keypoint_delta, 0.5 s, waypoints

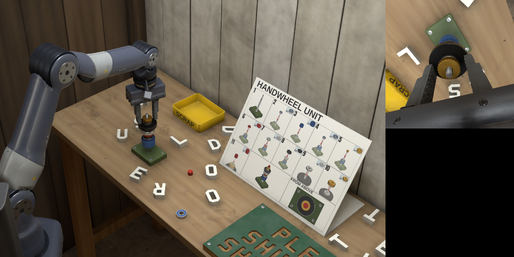R -140 1179 1572, 0 100 0, -90 0 -44, 43. Base. Camera 2153, 0 61 79, 100 0 0

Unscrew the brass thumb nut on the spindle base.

R501500500460500481537500518 B500500500
